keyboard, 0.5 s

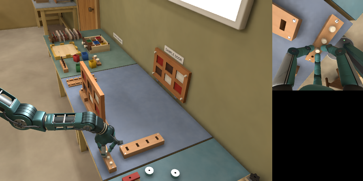R -115 892 742, 0 100 0, -90 0 -44, 22, tips 0 -20 152, 17 10 153, -17 10 153. Base. Camera 939, 2 57 82, 100 -4 0

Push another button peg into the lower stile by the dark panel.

> x22 thumb 0 3 0 index -2 -2 0 middle 2 -2 0
